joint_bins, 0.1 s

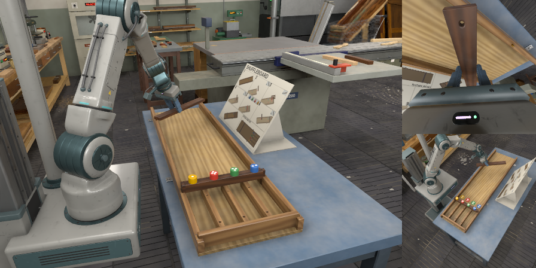R joints -53 27 16 106 -39 29 57, 333 510 983, 33 29 -90, -66 75 0, 35. Torso joints 519. Base. Camera 242 -706 1419, 15 90 -42, 98 -18 -3

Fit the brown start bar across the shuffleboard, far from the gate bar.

115 142 120 105 130 146 148 58 128 128 128 128
